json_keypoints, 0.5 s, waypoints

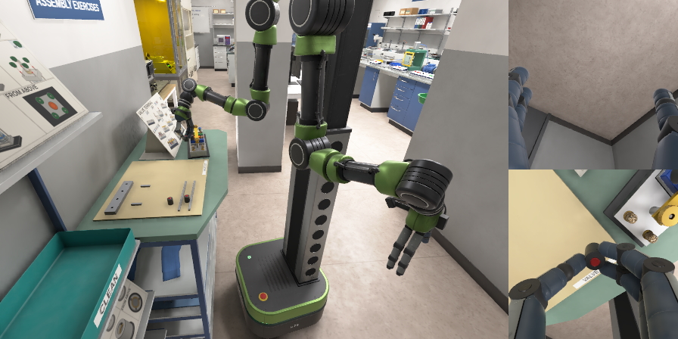R 432 -352 153, 1 1 -100, -74 -67 -1, 12, tips 0 -15 145, 12 14 147, -12 13 146. L -59 577 169, -4 6 -100, -95 -33 2, 126, tips 0 75 145, 12 -74 147, -12 -74 147. Base. Camera 447 871 649, -26 -82 -51, -96 29 2
{"right": {"points": [431.1, -353.7, 273.3, 443.6, -341.6, 153.5, 420.3, -362.8, 153.1], "thumb": [0.0, -15.3, 144.8], "index": [11.5, 14.0, 147.0], "middle": [-11.5, 12.9, 146.3]}, "left": {"points": [-54.1, 569.6, 288.9, -128.3, 552.8, 170.8, 9.8, 600.3, 167.6], "thumb": [0.0, 75.2, 145.4], "index": [11.5, -74.1, 146.5], "middle": [-11.5, -74.1, 146.5]}, "base": [0.0, 0.0, 0.000]}

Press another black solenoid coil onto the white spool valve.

{"right": {"points": [399.9, -562.0, 271.2, 407.5, -555.3, 151.2, 392.7, -568.7, 151.2], "thumb": [0.0, -2.6, 139.9], "index": [11.5, 2.2, 142.1], "middle": [-11.5, 3.0, 142.4]}, "left": {"points": [-54.0, 568.9, 289.1, -128.2, 552.3, 171.0, 9.9, 599.9, 167.9]}}
